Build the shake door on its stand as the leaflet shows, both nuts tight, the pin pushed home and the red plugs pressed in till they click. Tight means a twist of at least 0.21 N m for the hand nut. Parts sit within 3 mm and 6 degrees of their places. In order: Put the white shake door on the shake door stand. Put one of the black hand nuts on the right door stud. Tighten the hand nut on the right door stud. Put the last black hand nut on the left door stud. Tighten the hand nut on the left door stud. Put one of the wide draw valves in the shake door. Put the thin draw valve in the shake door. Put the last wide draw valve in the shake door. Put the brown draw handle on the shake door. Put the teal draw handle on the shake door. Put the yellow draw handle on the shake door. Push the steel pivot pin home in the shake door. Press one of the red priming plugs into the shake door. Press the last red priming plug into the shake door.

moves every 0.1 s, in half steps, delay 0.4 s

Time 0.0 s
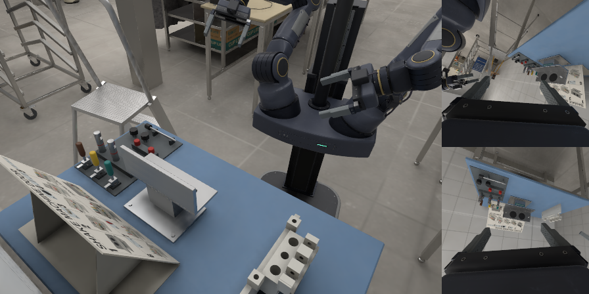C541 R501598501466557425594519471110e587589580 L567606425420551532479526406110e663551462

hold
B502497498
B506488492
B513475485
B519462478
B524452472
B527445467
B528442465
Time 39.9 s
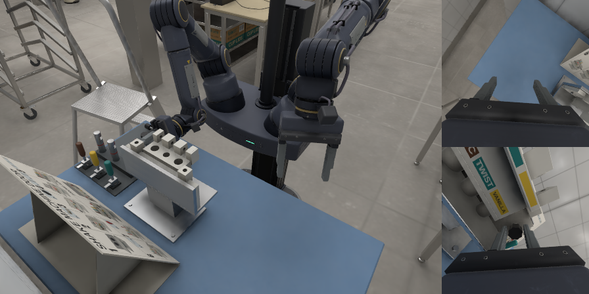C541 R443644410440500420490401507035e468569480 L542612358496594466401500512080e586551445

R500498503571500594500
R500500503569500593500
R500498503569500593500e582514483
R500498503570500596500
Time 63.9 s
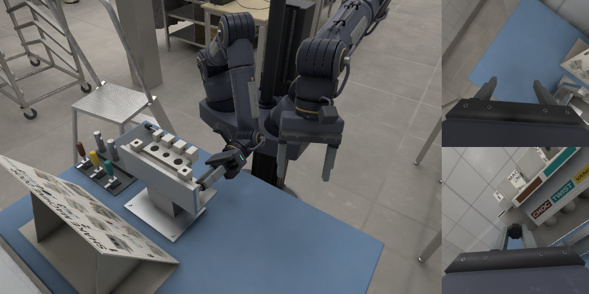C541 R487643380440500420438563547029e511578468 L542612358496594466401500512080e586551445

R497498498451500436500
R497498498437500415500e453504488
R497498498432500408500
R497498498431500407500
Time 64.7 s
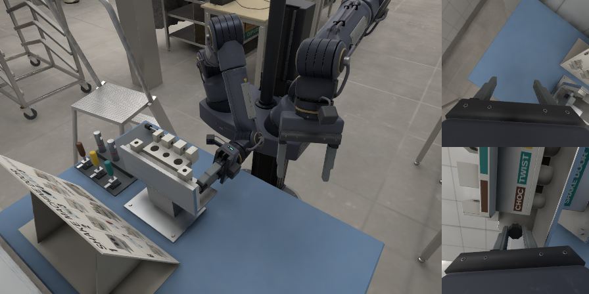C541 R486644379440500420490599507029e504579466 L542612358496594466401500512080e586551445

R497496498428500404500
R497496498429500403500e447524489
R497496498429500406500
R497496498429500403500e445530489
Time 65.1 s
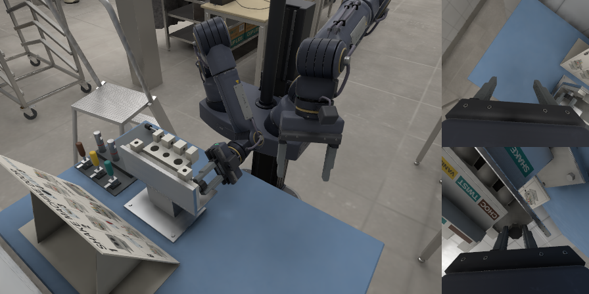C541 R486644379440500420552576461029e494581464 L542612358496594466401500512080e586551445

R497496498429500403500
R497496498428500404500e446536491
R497496498429500403500e459530493
R496496499430500404500e481512498
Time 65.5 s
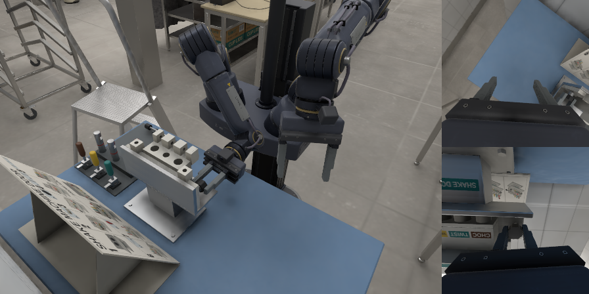C541 R486644379440500420580491441029e482586461 L542612358496594466401500512080e586551445

R496496499429502406500e494504498
R496498499429502406500e498500499
R496498499429500406500e497500500
R496498499431500407500e499500502
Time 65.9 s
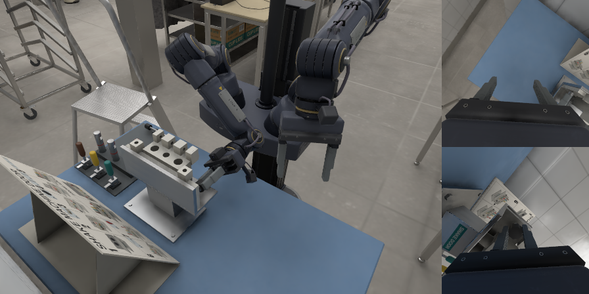C541 R487644379440500420548420464029e474591460 L542612358496594466401500512080e586551445

R496498499429500403500e496502502
R496498499429500403500e493504499
R496500499429500403500e496502499
R496500499430500404500e497502500
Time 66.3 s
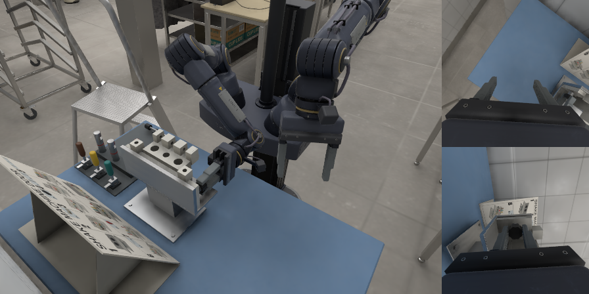C541 R487644379440499420494400505029e474591459 L542612358496594466401500512080e586551445

R496500499432500405500e499500502
R496500499437500415500e497502500
R497500498447500428500e497500500
R497500498469500455500
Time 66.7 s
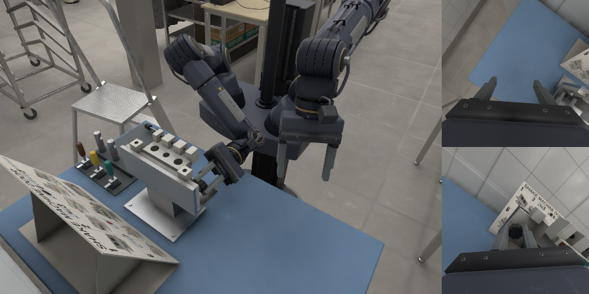C541 R486644379440499420432447551029e474592459 L542612359496594466401500512080e586551445

R497500498488500483500
hold
hold
R497500500501500498510
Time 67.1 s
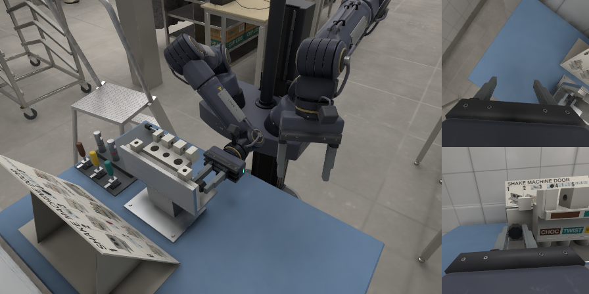C541 R486644379440500420420505560029e474592459 L542612359496594466401500512080e586551445

R497500500502500501506
hold
R499500502506500505500
R500498503525500533500
R502496504547500563500
R500498503562500582500
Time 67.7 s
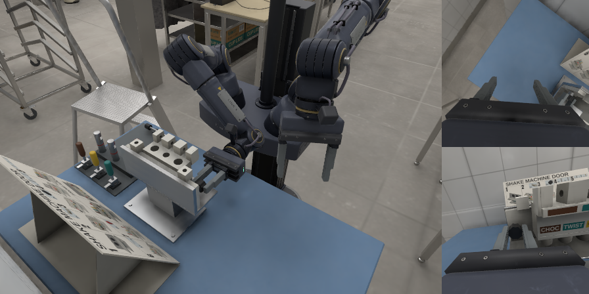C541 R486644379440500420420506560029e474592459 L542612358496594466401500512080e586551445

R499498504569500590500
R499498504569500593500
R500498503569500593500
R500498503569500593500
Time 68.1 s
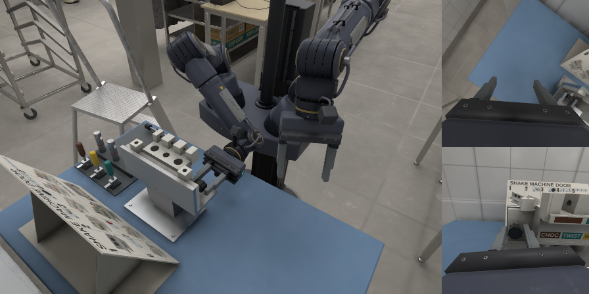C541 R486644379440500420422478559035e477589460 L542612358496594466401500512080e586551445

R500496503571500594500e543482511
R499498504570500591500
R498500503571500594500
R500498503569500593500
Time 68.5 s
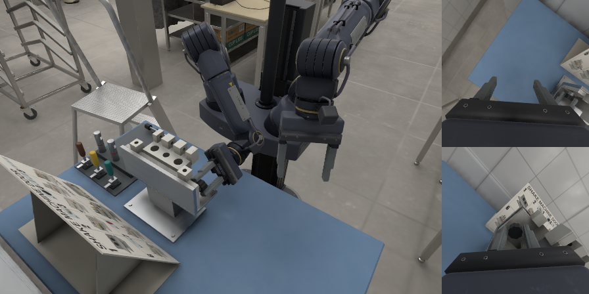C541 R486644379440500420459414531035e488583462 L542612358496594466401500512080e586551445

R500498503571500594500
R500498503569500593500
R500500503569500593500
R500498503569500593500e539498508
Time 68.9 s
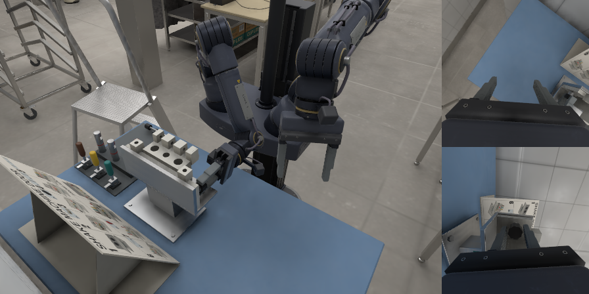C541 R486644379440500420524404482035e497580464 L542612358496594466401500512080e586551445

R500498503569500593500
R498498503569500593500
R500498503571500594500
R499498504569500593500
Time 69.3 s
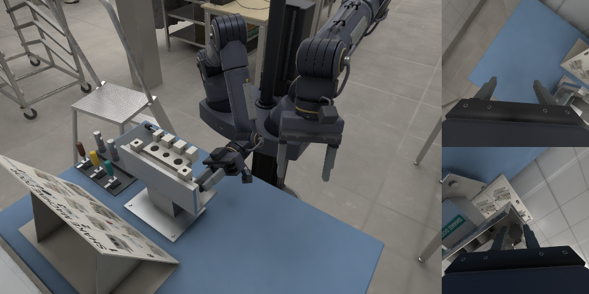C541 R486644379440500420576467443035e509578467 L542612358496594466401500512080e586551445

R500498503569500590500
R500498503570500591500
R500498503571500594500
R499500504569498593500
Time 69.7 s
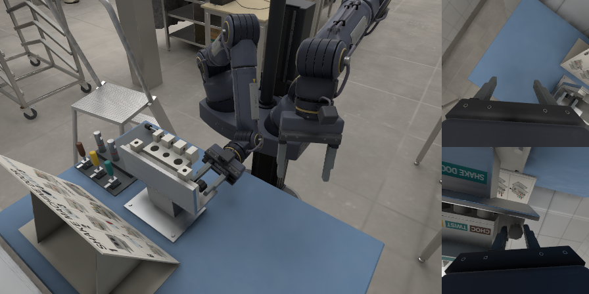C541 R486644379440500420574539445035e516578469 L542612358496594466401500512080e586551445

R499498504568500592485e533512510
R500498503569500593500
R500498503569500590500
R500498503564500584500
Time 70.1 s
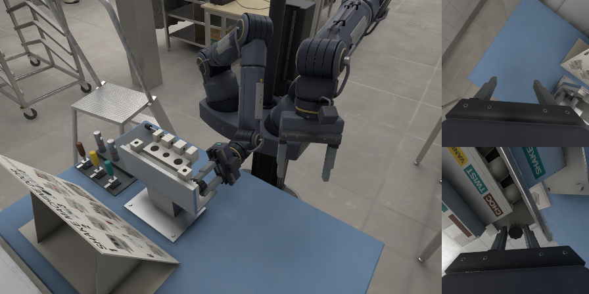C541 R486644379440500420519597486035e527581472 L542612358496594466401500512080e586551445

R500498503547500563500
R500500503507500508500
R499500502464500451500
R499500502438500418500
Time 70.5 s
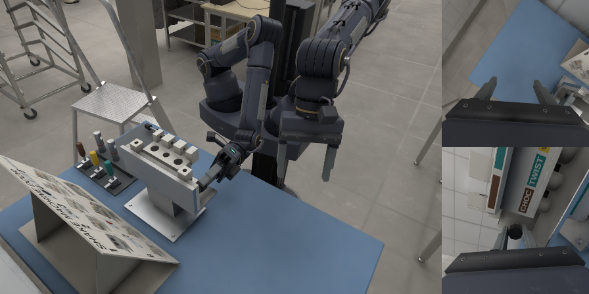C541 R486644379440500420463588528029e532583474 L542612358496594466401500512080e586551445

R499500502432500408500
R500498503431500407500
R500498503429500406500
R500498503429500406500e454488484
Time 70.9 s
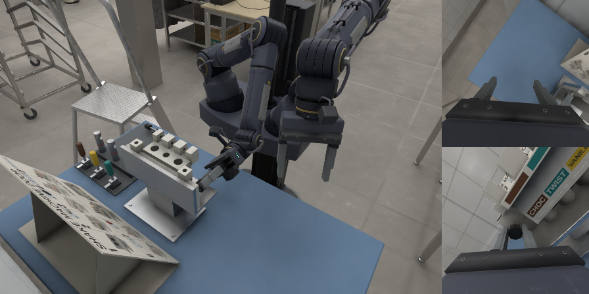C541 R486644379440500420460587530029e532583474 L542612358496594466401500512080e586551445

R500498503429500406500
R500498503428500404500
R500496503429502406500
R499496502429500406500
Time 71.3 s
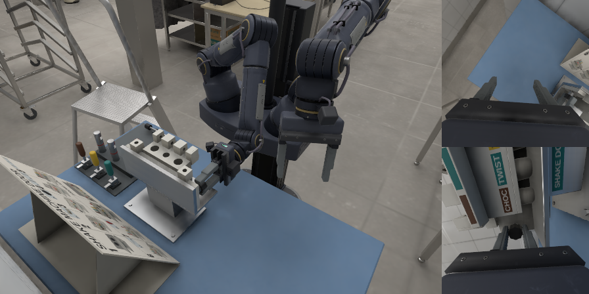C541 R486644379440500420524596483029e524580471 L542612358496594466401500512080e586551445

R499496502431500407500
R499496502428502404500
R499496502429502406500
R499496502431502407500e449502487
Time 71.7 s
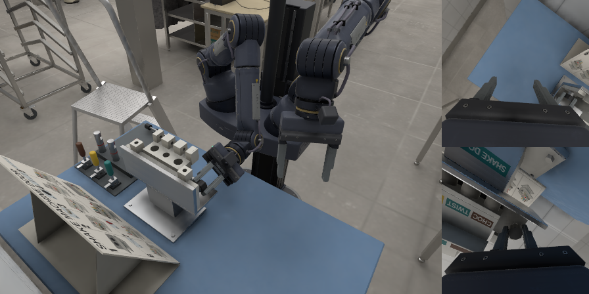C541 R486644379440500420573542446029e515578469 L542612358496594466401500512080e586551445

R498496503429502406500
R498496503431502407500
R498496503431502407500
R498496503431502407500
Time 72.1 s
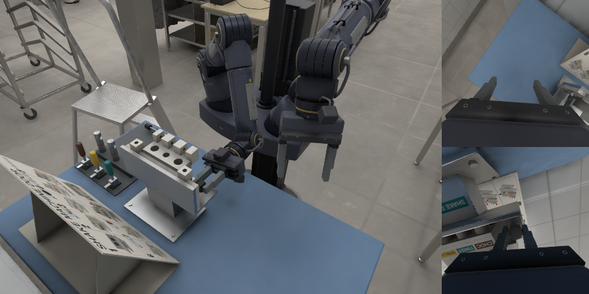C541 R486644379440500420574460445029e506579466 L542612358496594466401500512080e586551445

R498498503431502407500
R498498503430502404500e447516489
R498498503430500404500
R498498503431500407500
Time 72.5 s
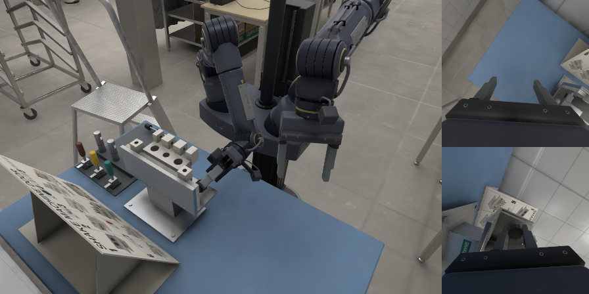C541 R486644379440500420534409475029e499580465 L542612358496594466401500512080e586551445

R498498503430502404500
R498500503430500404500
R498500503432500408510e449530490
R499500502437500415506
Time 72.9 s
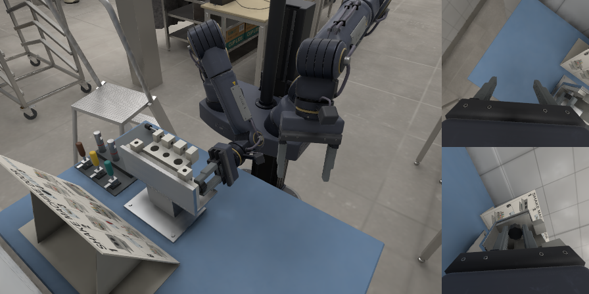C541 R486644379440499420462412529029e487584462 L542612358496594466401500512080e586551445

R499500502451500430500
R500500503469500458500
hold
hold
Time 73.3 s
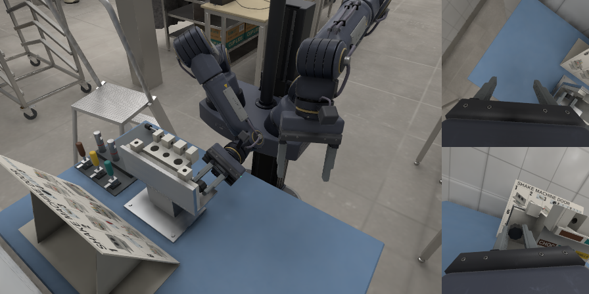C541 R486643379440500420425467557029e479588461 L542612358496594466401500512080e586551445

hold
hold
hold
hold
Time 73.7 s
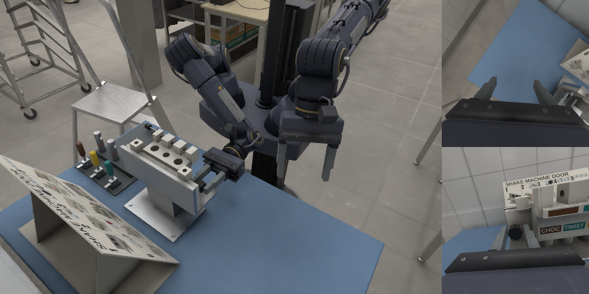C541 R486643379440500420420507560035e474591460 L542612358496594466401500512080e586551445

R499498502524500531500
R499498502549500564500e529478505
R500496503563500585500
R499498504568500592500
R499498504571500594500
R500498503570500591500
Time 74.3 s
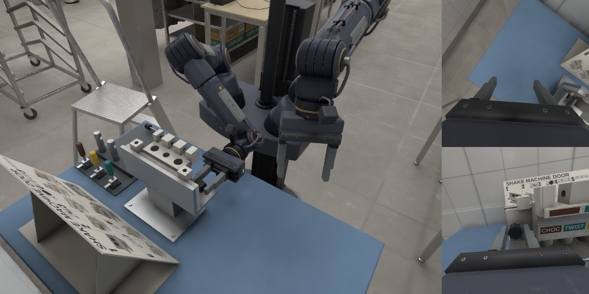C541 R486644379440500420420497560035e476590460 L542612358496594466401500512080e586551445

R500498503569500593500e544482509
R500498503569500593500
R499500504571500594500
R500498503571500594500
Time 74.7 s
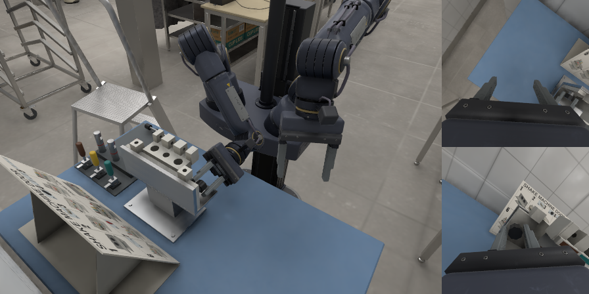C541 R486644379440500420446427541035e485584462 L542612358496594466401500512080e586551445

R500498503569500593500
R500498503569500593500
R499498504569500593500
R499498504569500593500e538496510
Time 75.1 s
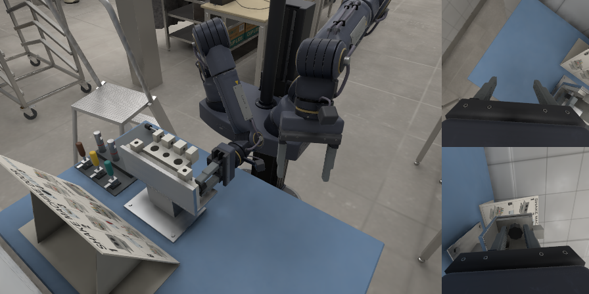C541 R486644379440500420507400495035e495581464 L542612358496594466401500512080e586551445

R500498503569500593500
R499498502571500594500
R499498502571500594500
R500498503571500594500
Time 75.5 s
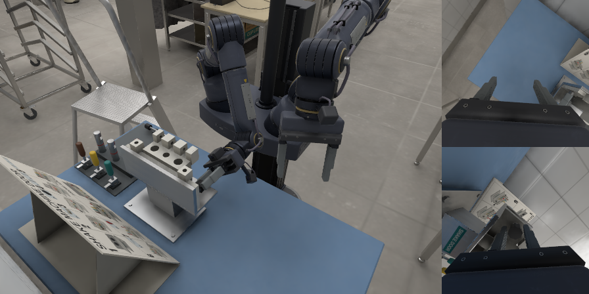C541 R486644379440500420564439453035e505579466 L542612358496594466401500512080e586551445

R500498503571500594500
R500498503569500593500
R499498504569500593500
R499498504571500594500
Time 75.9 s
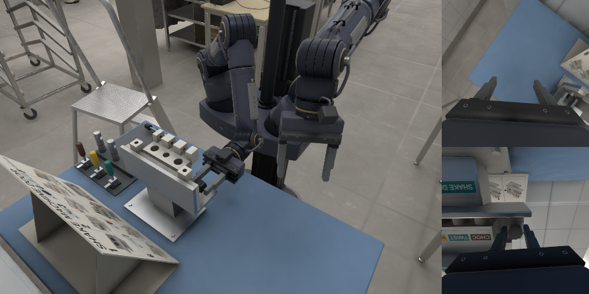C541 R486644378440500420579518441035e514578468 L542612358496594466401500512080e586551445

R500498503572498596500
R500498503571500594485e533510510
R499500504568500592500
R498498503567500589500
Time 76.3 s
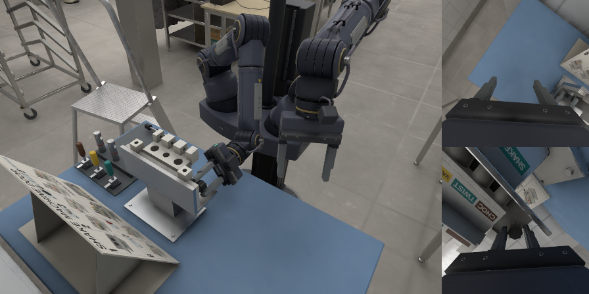C541 R486644379440500420535590474035e525580472 L542612358496594466401500512080e586551445

R500498503562500582500
R500498503549500564500
R500500503507500511500
R500500503463500453500
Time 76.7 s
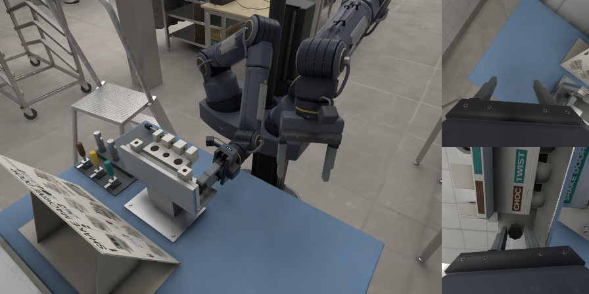C541 R486644379440500420478596516035e530582473 L542612358496594466401500512080e586551445

R500500503439500419500
R500500503432500408500
R500498503428500404500
R500498503431500407500
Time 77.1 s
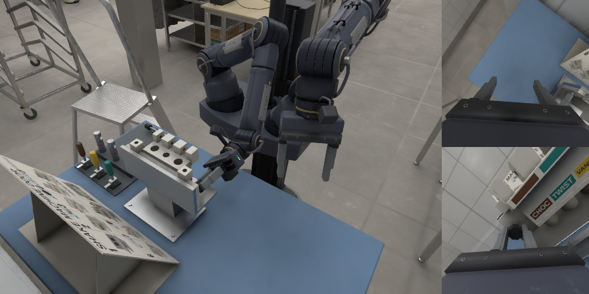C541 R486644379440500420444572542029e535584475 L542612358496594466401500512080e586551445

R500498503429500406500
R500498503429500406500e454490484
R500498503431500407500
R500496503429500406500
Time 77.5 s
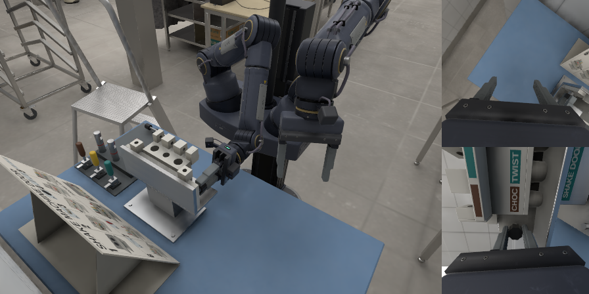C541 R486644379440500420499600501029e528581473 L542612358496594466401500512080e586551445

R500496503431500407500
R500496503429502406500
R500496503429502406500
R500496503429502406500
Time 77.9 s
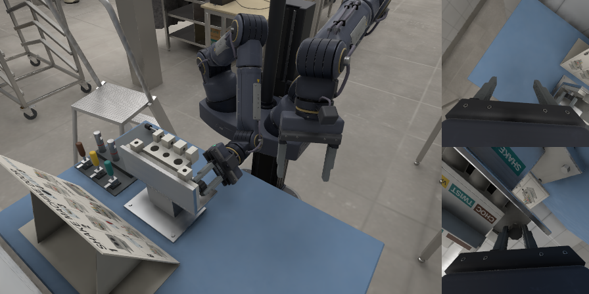C541 R486644378440500420560567456029e519579470 L542612358496594466401500512080e586551445

R500496503429502406500e452504487
R499496504429502406500
R499496504429502406500
R499496504431502407500
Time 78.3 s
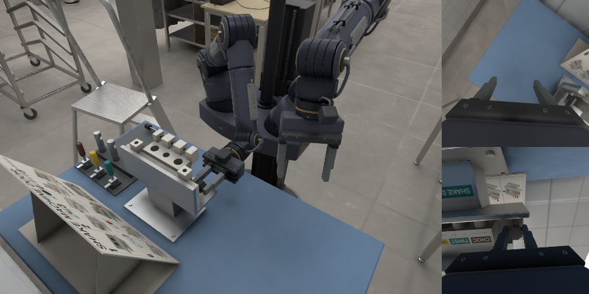C541 R486644378440500420580491441029e511578468 L542612358496594466401500512080e586551445

R499496504430502404500
R499498504430502404500
R499498504431502407500e447516489
R499498504432500405500
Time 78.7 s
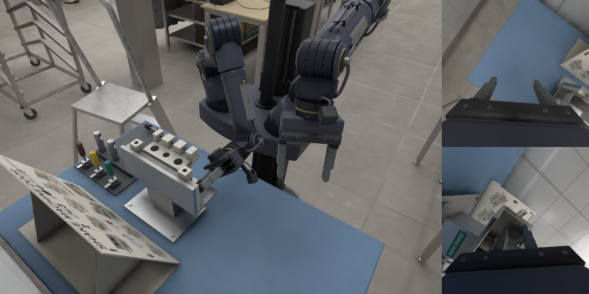C541 R486644378440499420549420464029e501579465 L542612358496594466401500512080e586551445

R499498504432500405500
R499498504432500405500
R499500504432500405500
R500500503432500408510
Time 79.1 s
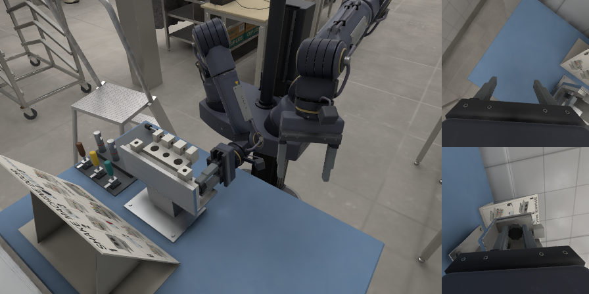C541 R486644378440499420476405518029e489583462 L542612358496594466401500512080e586551445

R500500503441500417506e452530490
R500500503451500430500
R500500503469500458500
hold
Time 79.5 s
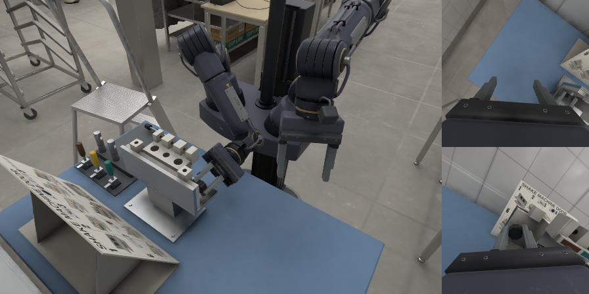C541 R486643378440499420428458555029e480587461 L542612358496594466401500512080e586551445

hold
hold
R499498504500500500500
hold
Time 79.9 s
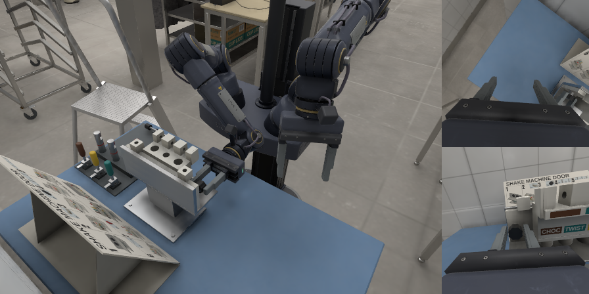C541 R486644378440500420420506560035e474591460 L542612358496594466401500512080e586551445

R500498503
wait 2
R499498502525500533500
R499498502550500565500
R500498503564500587500
R499498504566500591500
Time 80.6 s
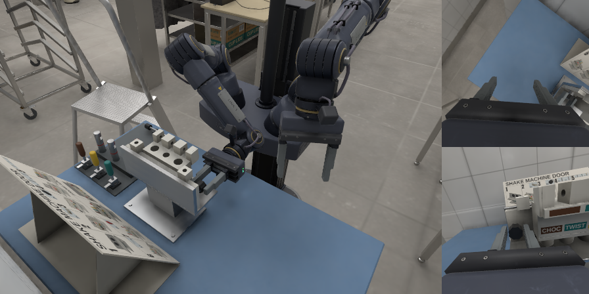C541 R486644378440500420420507560035e474591460 L542612358496594466401500512080e586551445

R499498504569500593500e544476509
R500498503570500591500
R500498503571500594500
R500496503571500594500
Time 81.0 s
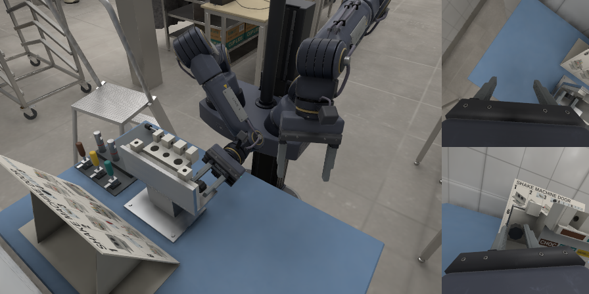C541 R486644378440500420430451553035e480587461 L542612358496594466401500512080e586551445

R499498504571500594500
R499498504569500593500
R500500503571500594500
R500498503569500593500e539494508
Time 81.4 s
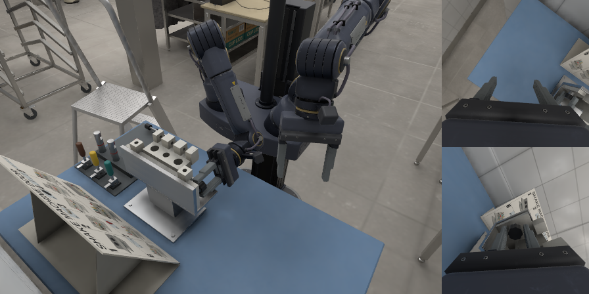C541 R486644378440500420482403514035e490582463 L542612358496594466401500512080e586551445

R500498503569500593500
R499498504571500594500
R500498503569500593500
R500498503569500593500
